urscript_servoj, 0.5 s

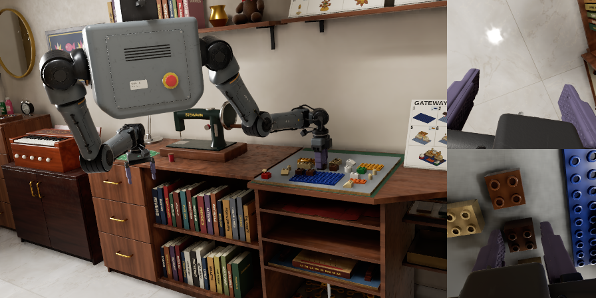R joints 13 26 63 60 51 -89 30, 202 -748 796, 0 0 -100, -54 84 0, 43. L joints 15 -9 -28 79 -7 -97 36, 463 -11 809, 0 0 -100, 0 -100 0, 94. Torso joints 477. Base. Camera -1371 257 1367, 91 -33 -25, -36 -93 -9
servoj([0.2335, 0.4579, 1.1006, 1.0535, 0.8922, -1.5596, 0.5233]) # right
rq_move(137) # right
servoj([0.2653, -0.1640, -0.4959, 1.3788, -0.1169, -1.6900, 0.6361]) # left
rq_move(0) # left
set_torso([0.477])
set_base([0.000, 0.000, 0.0000])

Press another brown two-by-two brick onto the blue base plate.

servoj([0.2397, 0.4577, 1.1076, 1.0424, 0.8845, -1.5471, 0.5234]) # right
rq_move(246) # right
set_base([0.000, 0.000, 0.0004])
